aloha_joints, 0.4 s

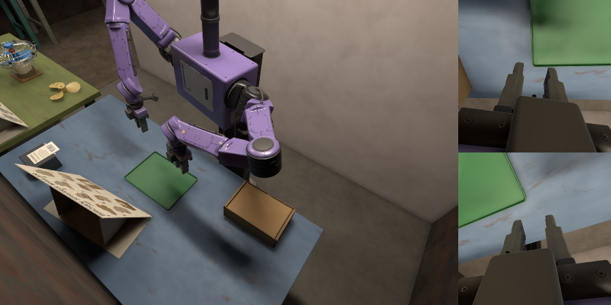R joints 154 15 24 137 -37 -37 68, 339 -150 173, 0 0 -100, 0 -100 0, 30. L joints 110 54 65 137 -62 -90 107, 339 150 173, 0 0 -100, 0 -100 0, 30. Torso joints 773. Base. Camera 637 726 1017, -44 -46 -77, -74 67 2
[1.914, 0.946, 1.141, 2.394, -1.080, -1.578, 1.871, 0.32, 2.693, 0.255, 0.428, 2.394, -0.641, -0.654, 1.193, 0.32, 0.773, 0.000, 0.000, 0.000]

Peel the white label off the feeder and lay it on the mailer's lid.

[1.913, 0.944, 1.141, 2.392, -1.079, -1.577, 1.871, 0.32, 2.618, 0.372, 0.435, 2.319, -0.645, -0.537, 1.133, 0.32, 0.773, 0.000, 0.000, 0.000]
